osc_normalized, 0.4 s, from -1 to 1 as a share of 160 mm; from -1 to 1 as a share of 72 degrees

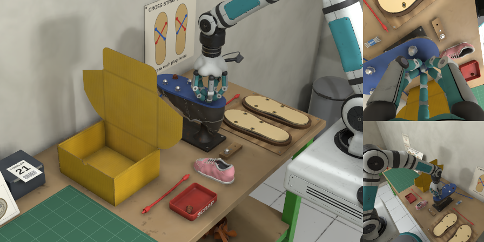R 578 -13 1015, 0 0 -100, -11 99 0, 22, tips 0 -19 147, 18 -6 146, 11 15 147, -11 16 147, -18 -6 146. Base. Camera -311 1224 1906, 52 -65 -55, -77 -64 3

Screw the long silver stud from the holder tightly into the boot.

[0.001, 0.002, -0.021, 0.000, 0.003, 0.511, 0.72, 0.000, 0.000, 0.000, 0.000, 0.000, 0.000, 0.000, 0.000, 0.000, 0.000, 0.000, 0.000, 0.000, 0.000, 0.000, 0.000, 0.000, 0.000]
